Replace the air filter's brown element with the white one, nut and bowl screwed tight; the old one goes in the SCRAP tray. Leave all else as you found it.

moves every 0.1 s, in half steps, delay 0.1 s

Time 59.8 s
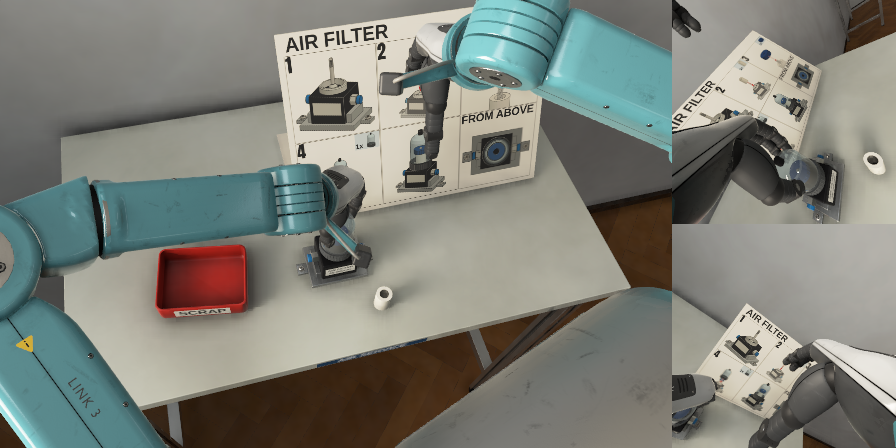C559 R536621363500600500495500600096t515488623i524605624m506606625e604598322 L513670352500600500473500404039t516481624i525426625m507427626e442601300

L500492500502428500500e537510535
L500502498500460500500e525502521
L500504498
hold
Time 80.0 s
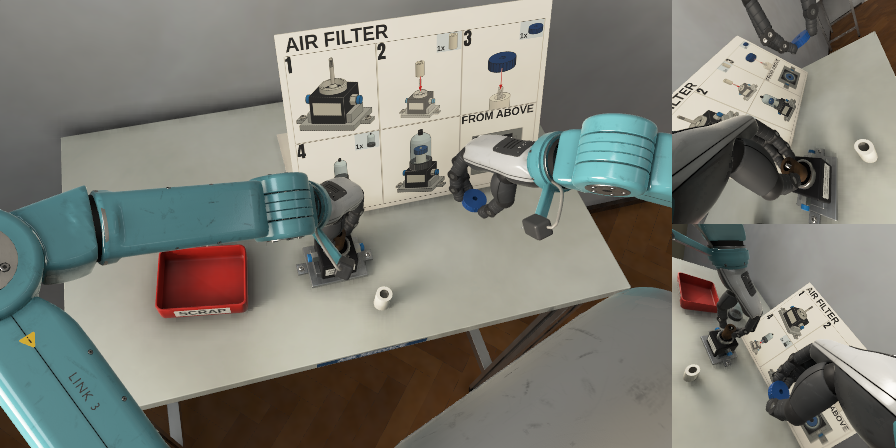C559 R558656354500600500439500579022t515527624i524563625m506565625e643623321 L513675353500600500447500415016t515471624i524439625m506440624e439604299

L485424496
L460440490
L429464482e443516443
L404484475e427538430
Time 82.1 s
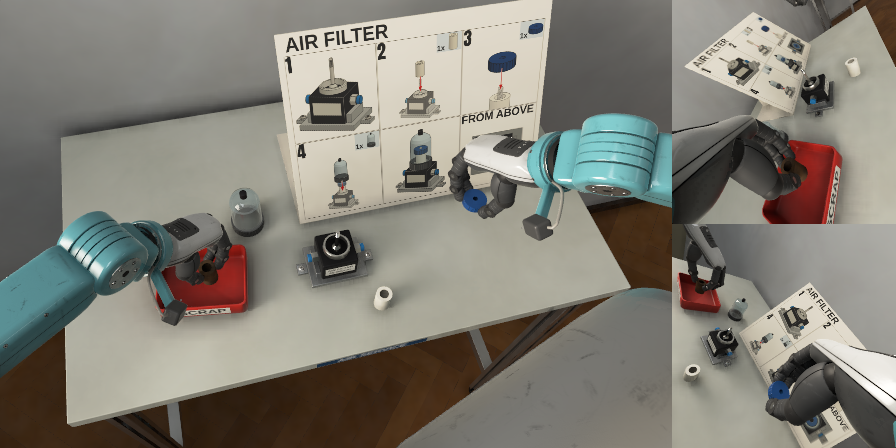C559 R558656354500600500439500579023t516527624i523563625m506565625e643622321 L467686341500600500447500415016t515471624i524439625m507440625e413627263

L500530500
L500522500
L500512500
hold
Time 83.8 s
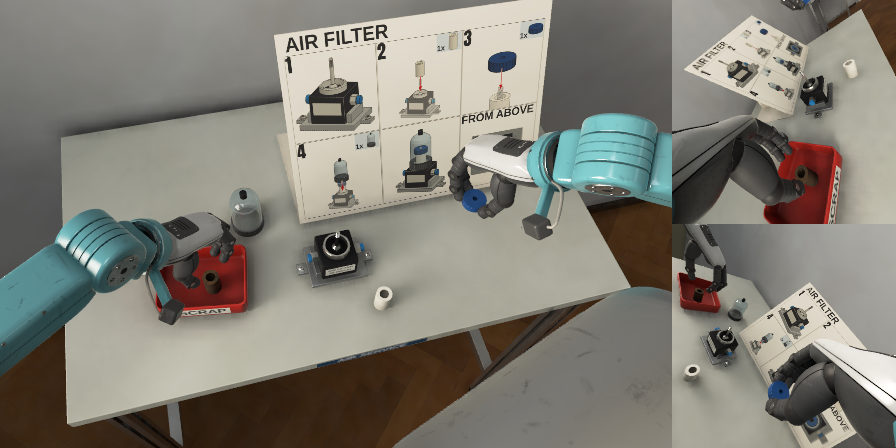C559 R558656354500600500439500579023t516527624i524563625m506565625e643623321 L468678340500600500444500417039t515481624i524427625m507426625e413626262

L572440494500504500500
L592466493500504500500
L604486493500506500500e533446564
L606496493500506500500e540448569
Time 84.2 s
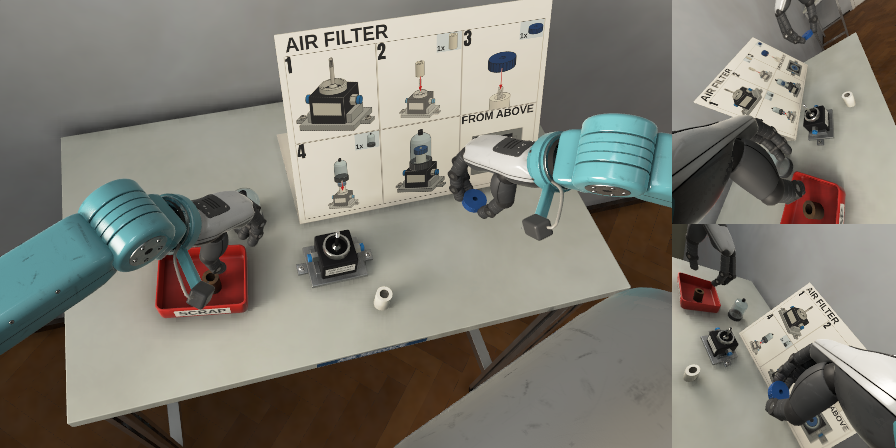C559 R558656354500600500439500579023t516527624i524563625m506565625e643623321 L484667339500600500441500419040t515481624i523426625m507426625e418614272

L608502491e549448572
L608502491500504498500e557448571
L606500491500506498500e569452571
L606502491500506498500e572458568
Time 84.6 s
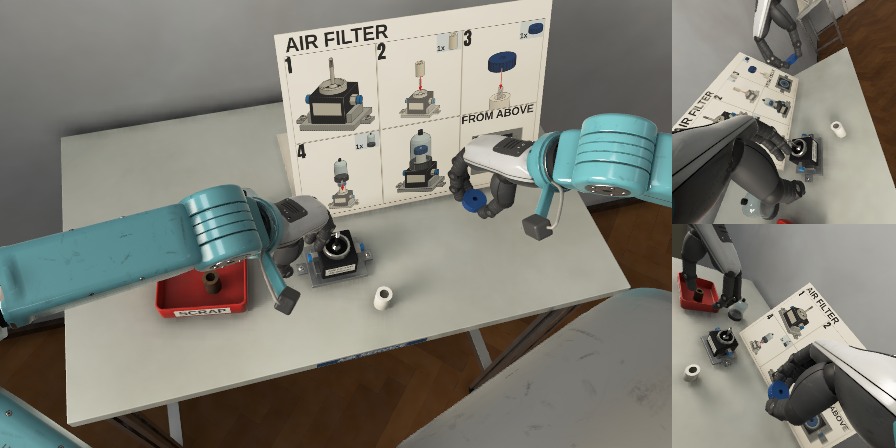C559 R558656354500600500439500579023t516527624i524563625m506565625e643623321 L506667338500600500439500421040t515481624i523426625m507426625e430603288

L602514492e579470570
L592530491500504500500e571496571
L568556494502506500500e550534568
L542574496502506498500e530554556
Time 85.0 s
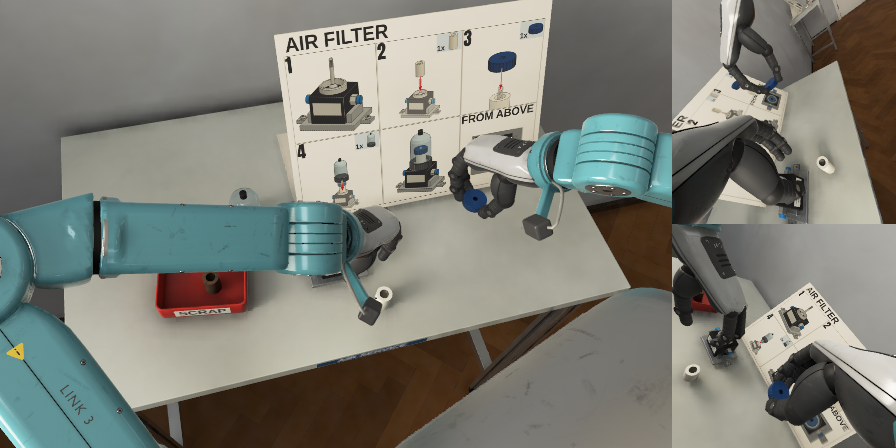C559 R558656354500600500439500579023t516527624i524563625m506565625e643623321 L527671336499600500436499423040t515481624i523426625m507426625e445602303

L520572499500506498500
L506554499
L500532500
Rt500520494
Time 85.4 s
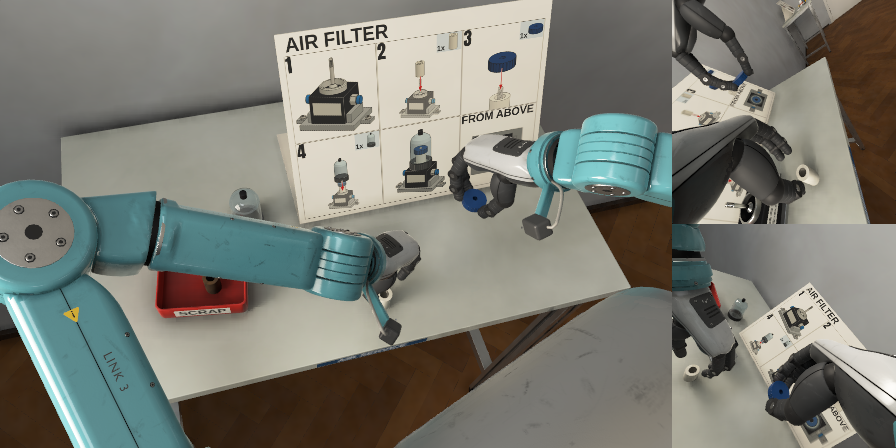C559 R558656354500600500439500579023t516527624i524563625m506565625e643623321 L531685336500600500434500425040t515481624i523426625m507426625e447609309

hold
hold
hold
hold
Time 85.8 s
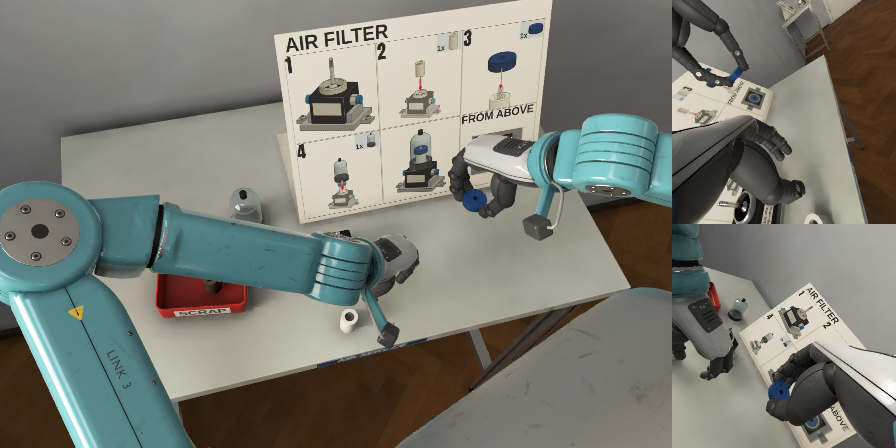C559 R558656354500600500439500579022t514527624i524563625m506565625e643623321 L531685336500600500434500425040t515481624i523426625m507426625e447610309

hold
L482500486
L462500471
L448500461
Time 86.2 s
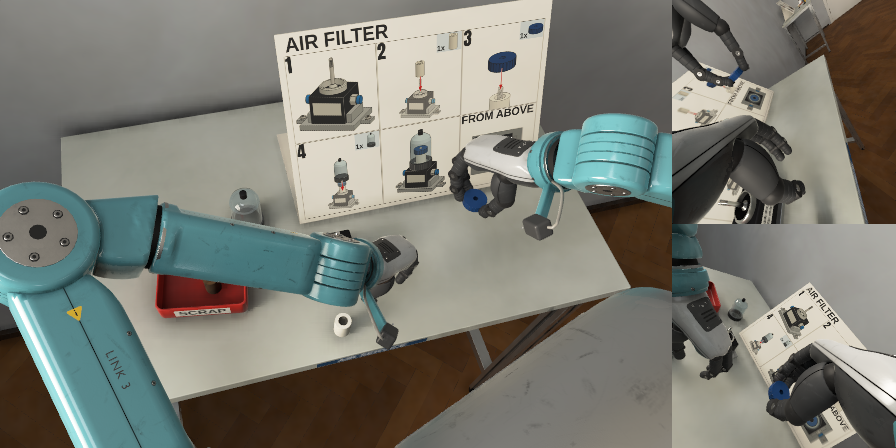C559 R558656354500600500439500579022t514527624i524563625m506565625e643623321 L528685334500600500434500425040t515481624i523426625m507426625e443610306

L446500459
L453500466500502500500
L464500473
L482500484
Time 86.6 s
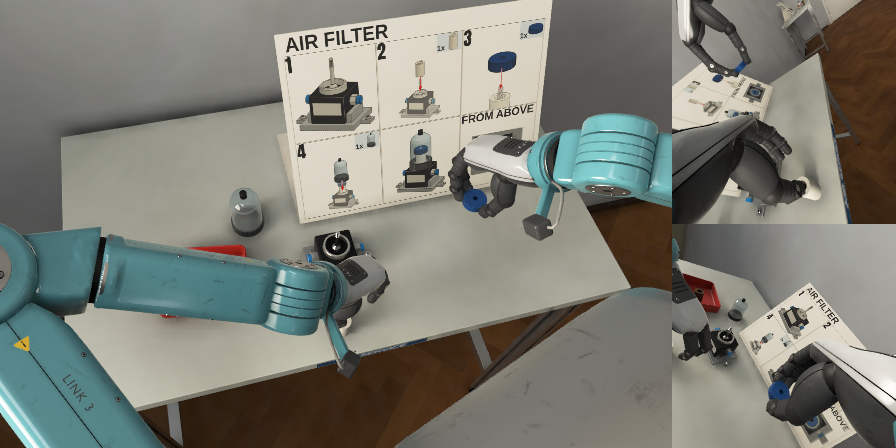C559 R558656354500600500439500579022t514527624i524563625m506565625e643623321 L518685326500600501433501426040t515481624i523426625m507426625e433611297

L495500495
hold
hold
hold
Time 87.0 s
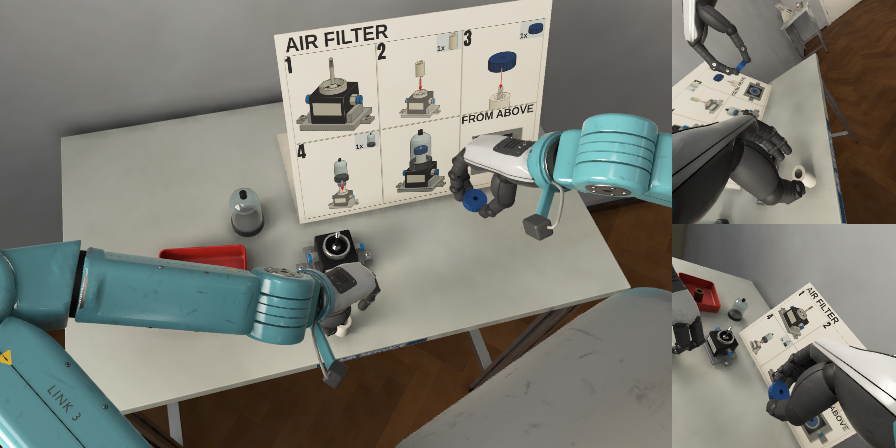C559 R558656354500600500439500579022t514527624i524563625m506565625e643623321 L517685325500600500433500426040t515481624i523426625m507426625e432611296

Rt503520495 L498520500e495524507
L496540499e496534513
L496540499e499530510
L498528500e501518508
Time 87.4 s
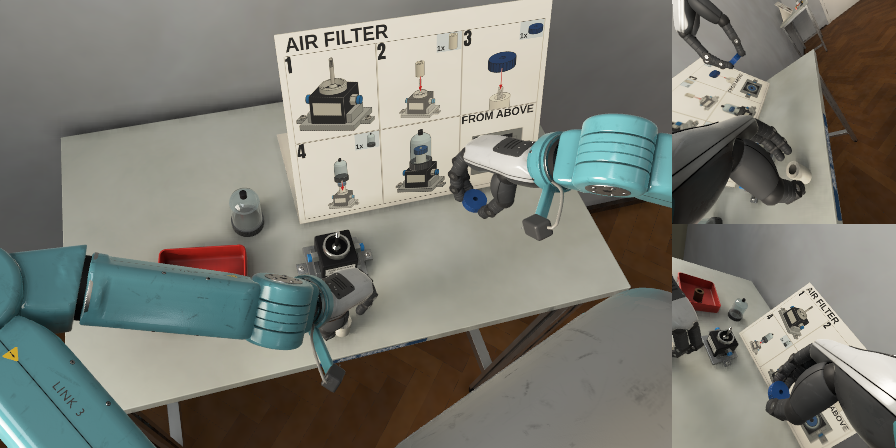C559 R558656354500600500439500579023t515527624i524563625m506565625e643623321 L516691325500600500433500426040t515481624i523426625m507426625e432616298

L500514500e499514504
Le498510502
hold
hold
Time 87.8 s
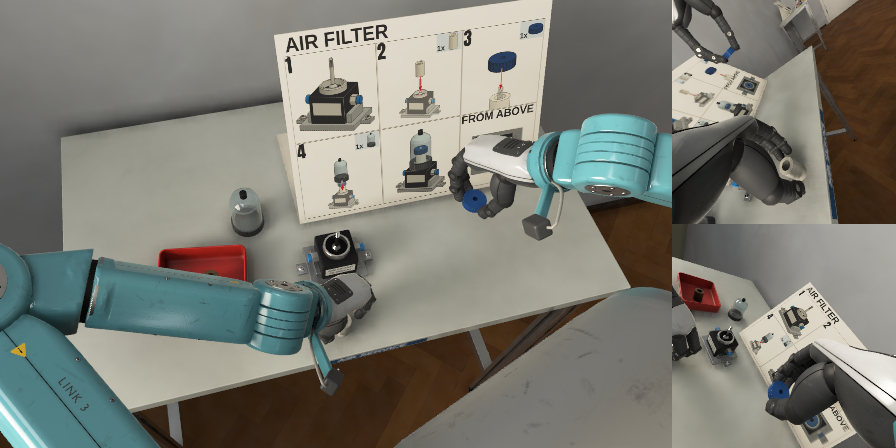C559 R558656355500600500439500579023t515527625i524563625m506565625e643623321 L516693325500600500433500426040t515481624i523426625m507426625e432618299

hold
Lt500494500i500504500m500505500
hold
Lt500495500i500504500m500505500
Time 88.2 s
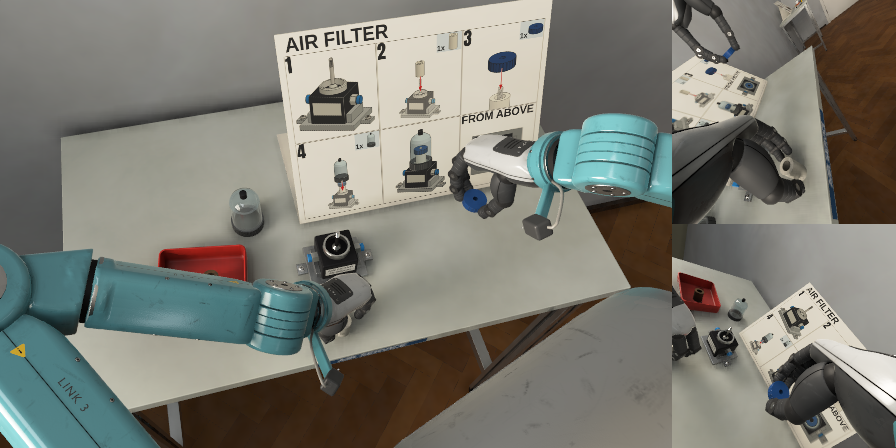C559 R558656354500600500439500579023t515527625i524563625m506565625e643623321 L516693325500600500433500426033t515477624i523429625m507429625e432618298

Lt500496500i500504500m500505500
Lt500496500i500504500m500505500
Lt500496500i500504500m500505500
Lt500496500i500504500m500505500
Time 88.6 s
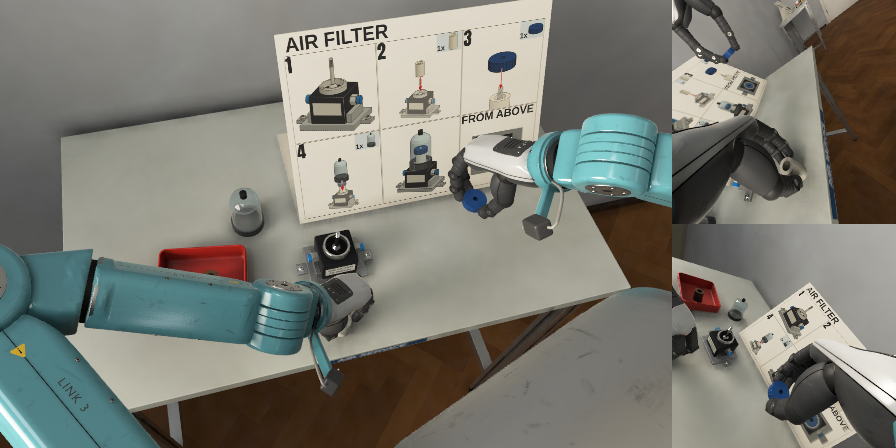C559 R558656354500600500439500579023t515527625i524563625m506565625e643623321 L516693325500600500433500426023t515472624i523434625m507435625e432618298

Lt500495500i500504500m500505500
Lt499500500i500504500m499500500
Li500504500m500499500
Lt500494499i500501500m500503499
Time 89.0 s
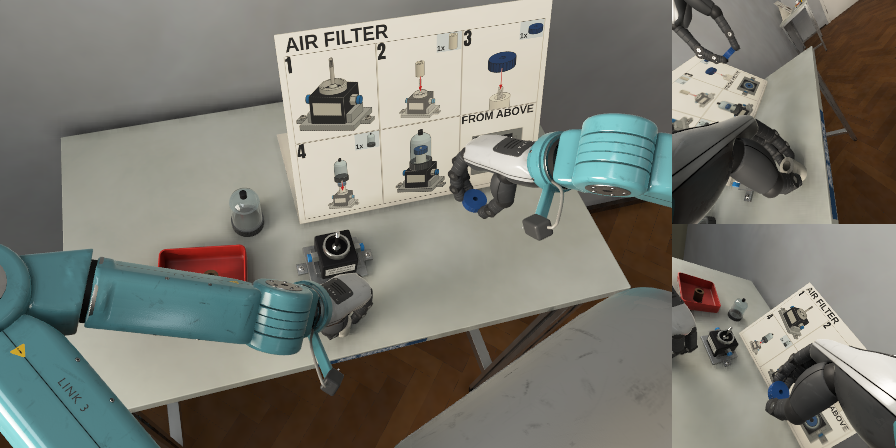C559 R558656354500600500439500579023t515527625i524563625m506565625e643623321 L516693325500600500433500426020t515472625i524437626m506436626e432618298

Lt501487497i500502499m500506498
Lt502488497
Lt501489497i499504498
L500490500500498500500t501489497i499505498m499506498
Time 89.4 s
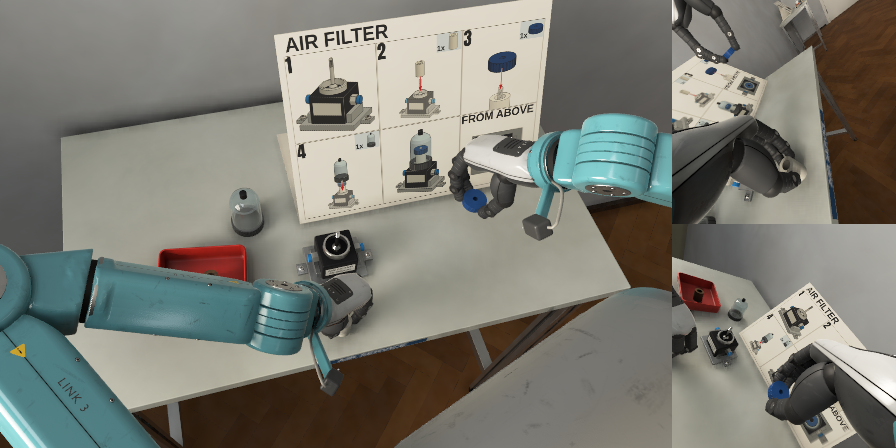C559 R558656354500600500439500579023t515527625i524563625m506565625e643623321 L516693325500600500433500426017t515469624i524437625m507437625e432618298

L500474500500494500500
L501448504500492500500i499506499m500507498
L501420504500492500500
L499400504500492500500
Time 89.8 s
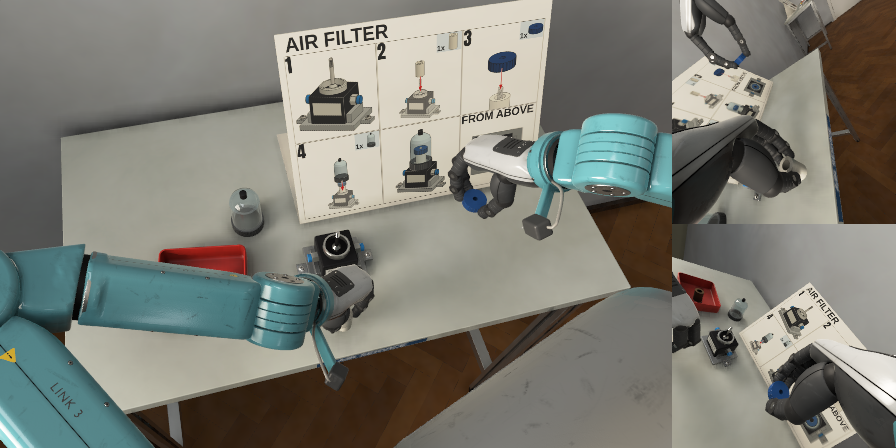C559 R558656354500600500439500579023t515527625i524563625m506565625e643623321 L516683325500600500437500423017t515469624i524437625m506438626e432610295

Rt501520494m500491497 L497394510500492500500e502438459
L497408535500492500500t501487496i499506498m499507497e504456473
L495434565500492500500t502485495m499508496e511476494
L493462590500492500500i499507497e518492516
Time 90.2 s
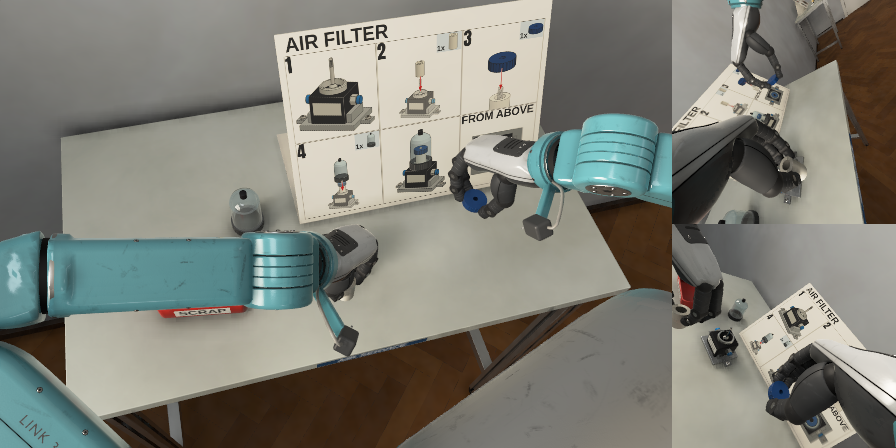C559 R558656354500600500439500579023t515527624i524563625m506565625e643622321 L515664332500600500441501419016t515469624i524437625m506438625e433601290

L490486602500492500500i499507498e520502527
L491506592500492500500m500507497e523508533
R500500500 L491522566500492500500e518514530
L495524539
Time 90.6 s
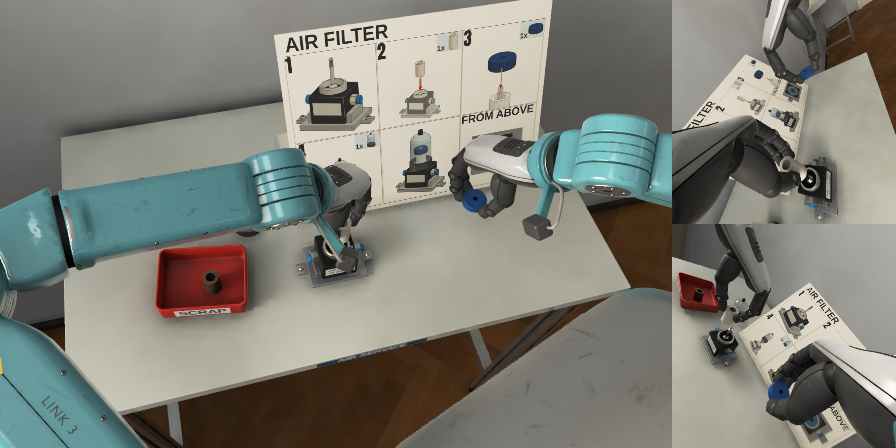C559 R558656354500600500439500579023t515527624i524563625m506565625e643623321 L513664350500600499446500416016t516469624i524437625m506438625e437602296

L498514514
L498504502502498502500
hold
L500500500
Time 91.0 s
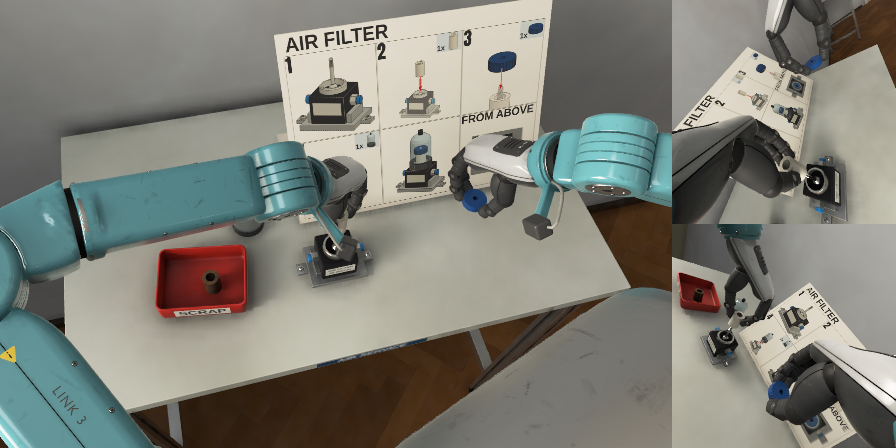C559 R558656354500600500439500579023t515527624i524563625m506565625e643622321 L513666352500600500447500415016t516469624i524437625m506438625e438603297

Rt503520494 L500502500
L500510500
L500518498
L498526498
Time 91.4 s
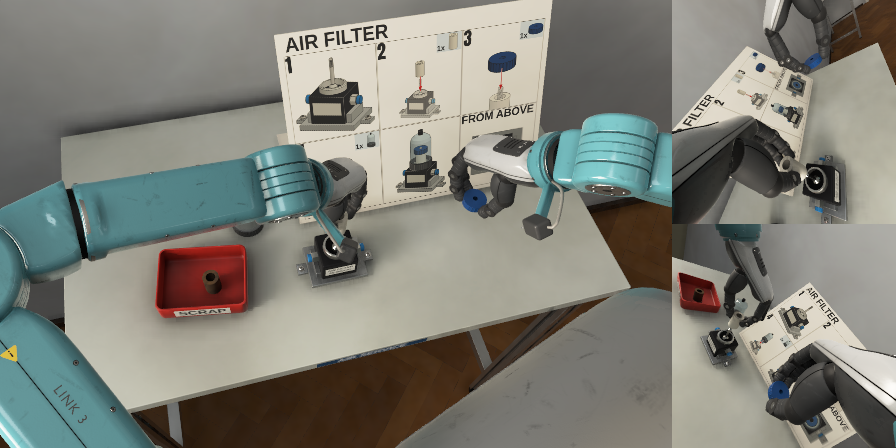C559 R558656354500600500439500579023t515527624i524563625m506565625e643623321 L513668352500600500447500415016t516469624i524437625m506438625e438603297

L498532500
L500536500
L502538500
L500534500
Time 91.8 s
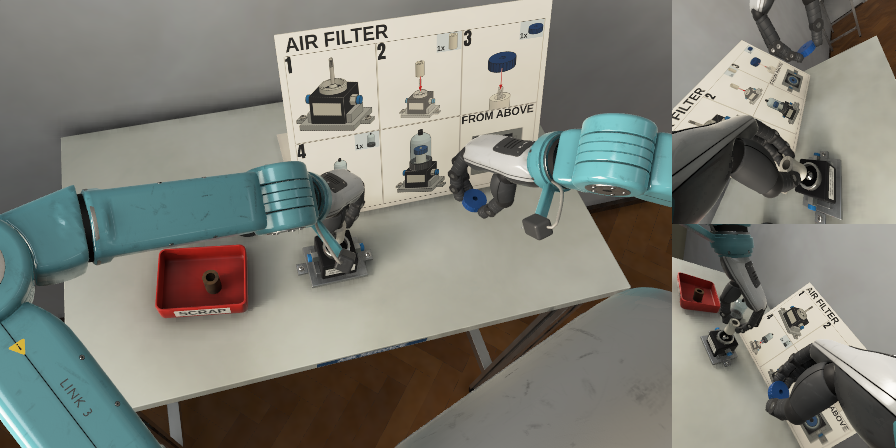C559 R558656354500600500439500579023t515527624i524563625m506565625e643623321 L513675352500600500447500415016t516469624i524437625m506438625e438606299

L500526500
L500520498500500498500
L500518500
hold
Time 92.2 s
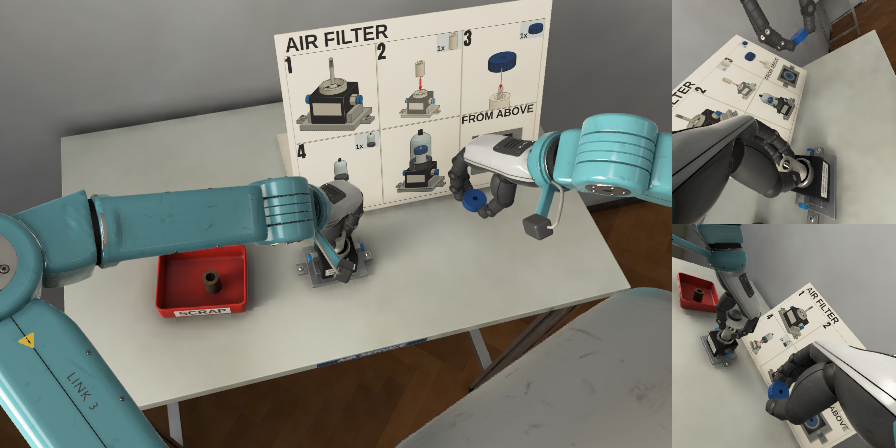C559 R558656354500600500439500579023t515527624i524563625m506565625e643622321 L513680352500600500447500415016t516469624i524437625m506438625e438608300

L500504500t500486495i498508497
hold
hold
hold
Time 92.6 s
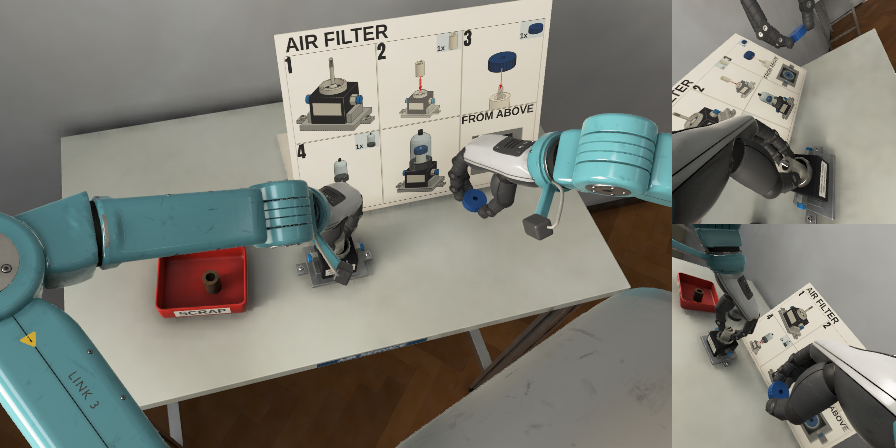C559 R558656354500600500439500579023t515527624i524563625m506565625e643623321 L513680352500600500447500415016t515469624i523438625m506438625e438608301

L500498500t501492498i500504499m500504499
Lt501500500i501500500m500501500
Lt500501500i500499500m500499500
Lt500501500i499498500m500498500
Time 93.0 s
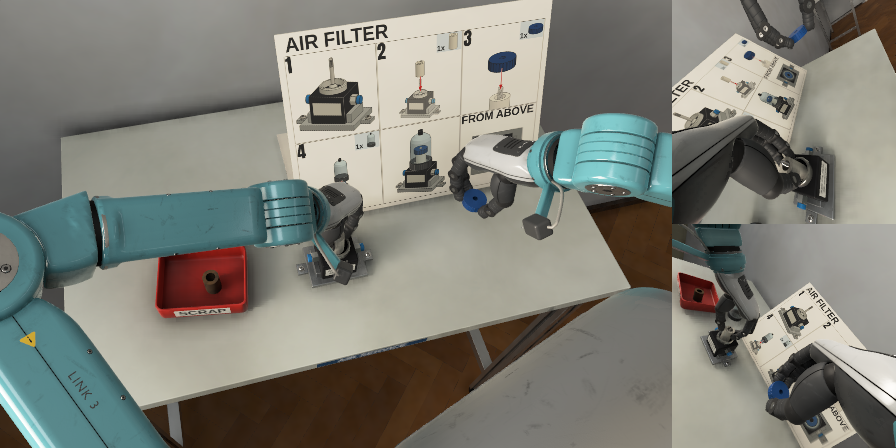C559 R558656354500600500439500579023t515527624i524563625m506565625e643623321 L513680352500600500447500415019t515471624i524437625m506438626e438608301

Lt500501500i499498500m500498500
L500496500500502500500t500502500i500497500m500497500
L500482500500506500500t500508500i500492500m500490500
L498462500500510500500t500514500i501486500m500485500
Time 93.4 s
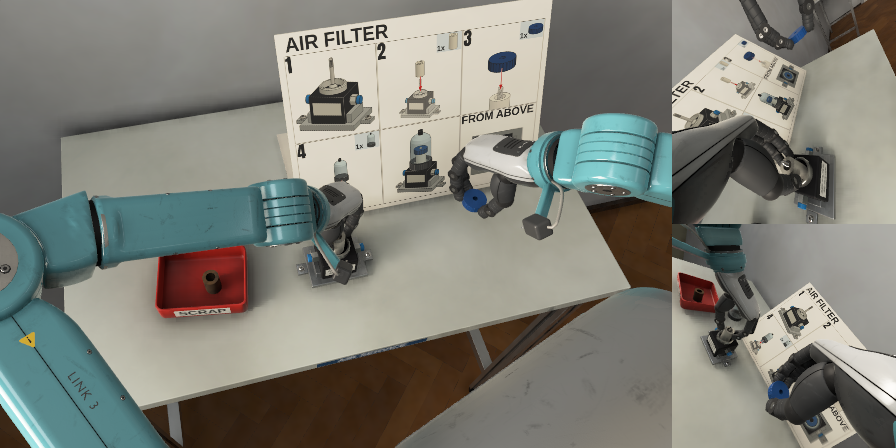C559 R558656354500600500439500579023t515527624i524563625m506565625e643623321 L513678352500600500446500416026t515474624i523432625m506433626e438607300

L496436503500512500500t500517500i500483500m500483500e493480481
R496500499500498500500 L489418506500514500500t500512500i500489500e486484476
R471506498500486500500 L467420513500514500500i500494500
R443510498500472500500 L443436522500514500500
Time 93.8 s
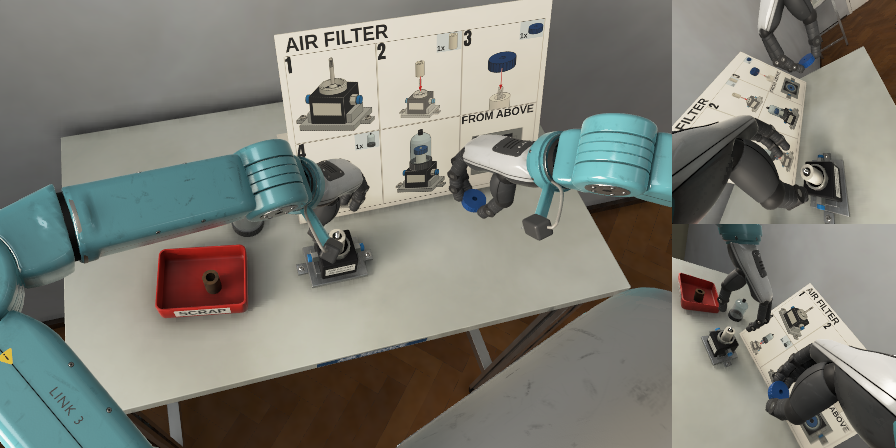C559 R556656354500600500436500576023t515527624i524563625m506565625e642623322 L510663354500600501438501422058t515490624i523416625m506416626e435604295

R419514497500464500500 L422462531500514500500
R404516495500464500500 L408482537500514500500
R398518494500464500500 L404496538500514500500
R396518493500464500500e417506524 L403500540500514502500
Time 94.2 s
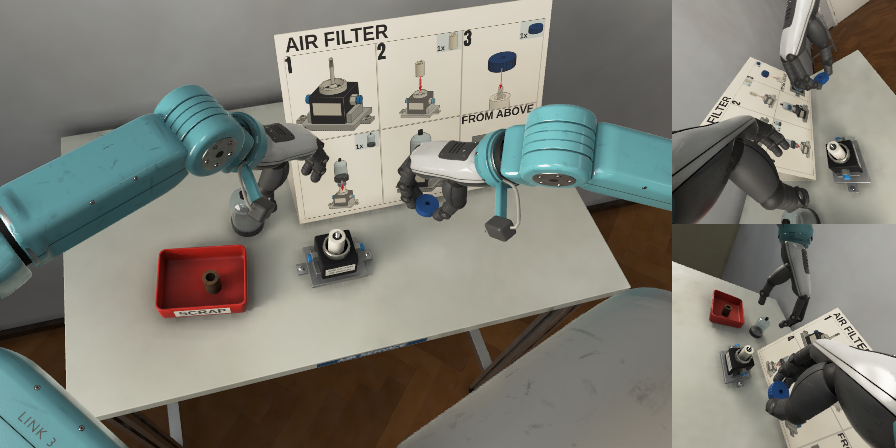C559 R537659353500600500418500557023t515527624i524563625m506565625e627626328 L492658361501600500430501428060t515491624i524416625m506416626e428610289

R400522492500464500500 L407500540500514502500
R404528495500464502500 L412500537500514502500
R421540497500464502500 L429502528500514500500
R443546496502466502500 L448502519500514500500
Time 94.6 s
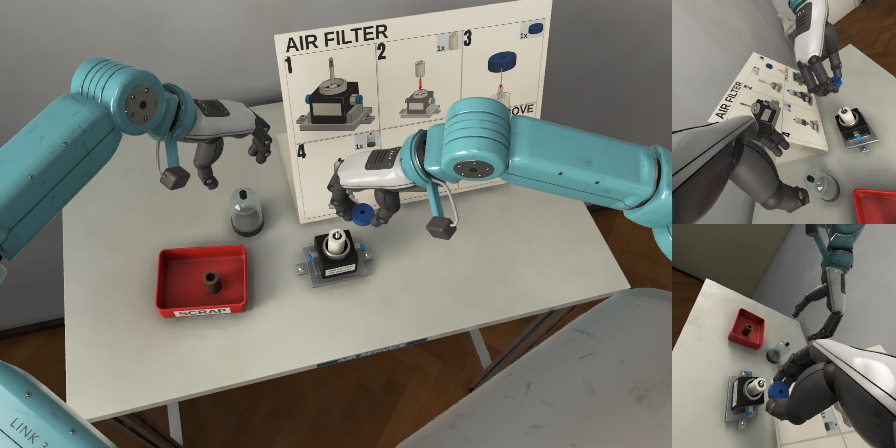C559 R517666352500600499406501534023t515527624i524563625m506565625e610630331 L474658368501600500424501436060t515491624i524416625m506416626e425615289

R469542498502466502500 L473500510
R490534499500466502500
R500518500500478500500
R500508500500492500500
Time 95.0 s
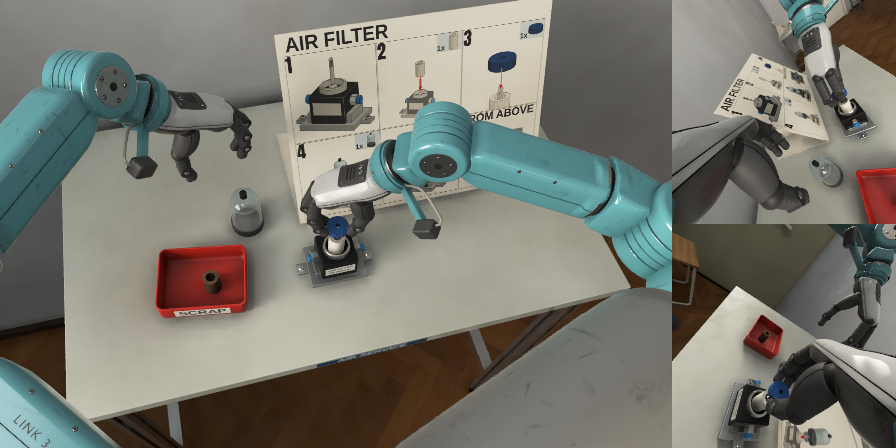C559 R513673352500600500401500512023t515527624i524563625m506565625e605636332 L470658369501600500421500438060t515491624i524416625m506416626e426616290

hold
R500500500
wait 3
R500504500
R500510500
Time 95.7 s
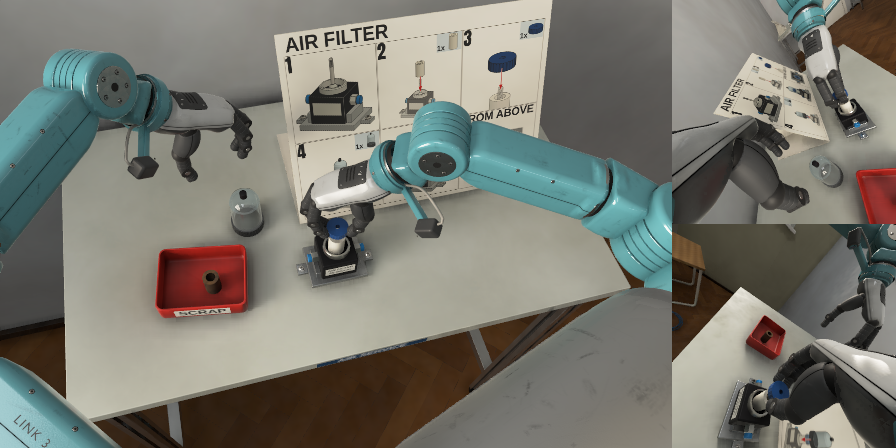C559 R513673352500600500401500512023t515527624i524563625m506565625e605636332 L470658369500600500421500438060t515491624i524416625m506416626e426615290

R502512500
R502512500
R500512500
R500510500
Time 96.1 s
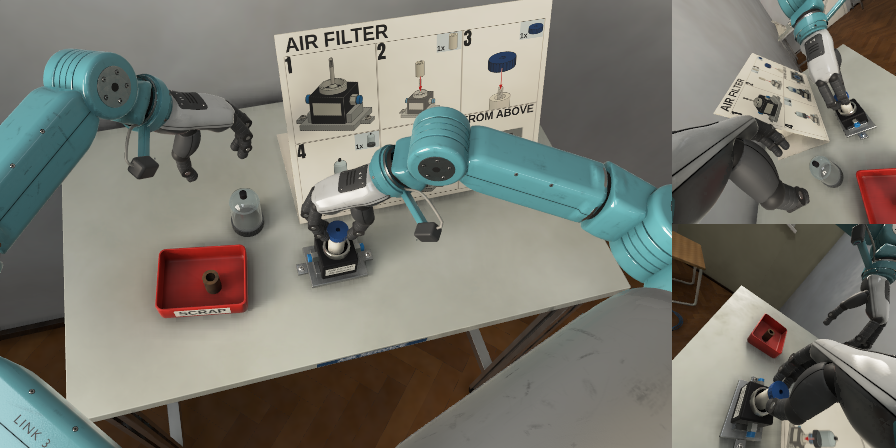C559 R513675352500600500401500512023t515527624i524563625m506565625e606638332 L470658369500600500421500438060t515491624i524416625m506416626e426615290

hold
hold
R500502502500524500500
R500502502500550500500
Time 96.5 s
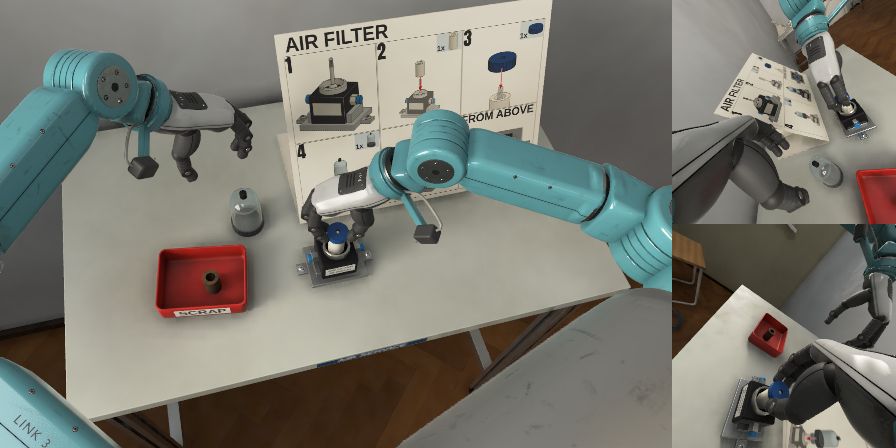C559 R513676352500600500402500518023t515527624i524563625m506565625e606637332 L470658369500600500421500438060t515491624i524416625m506416626e426615290

R500504500500574500500
R500504500500592498500
R500504500500604498500
R500504502500610500500
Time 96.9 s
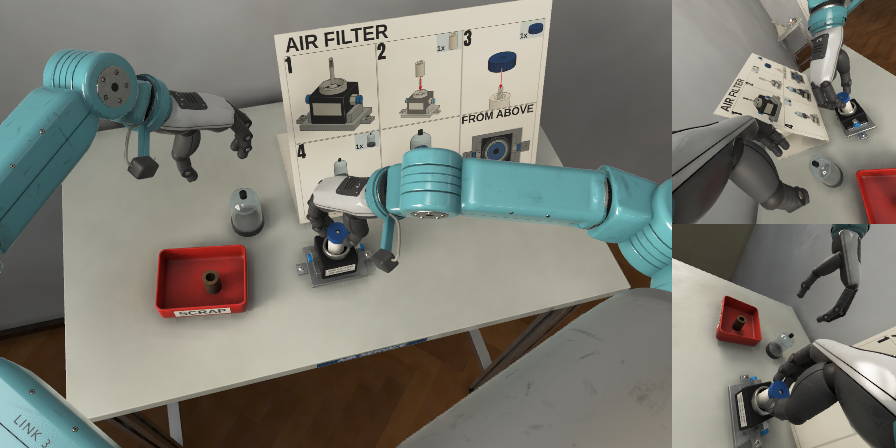C559 R513676352500600500430501572022t515527624i524563625m506565625e603632332 L470658369500600500421500438060t515491624i524416625m506416626e426615290

R500502502500612500500
R502502502500614500500
R502504500500614498500e400486476
R502504498502610498500e398472468
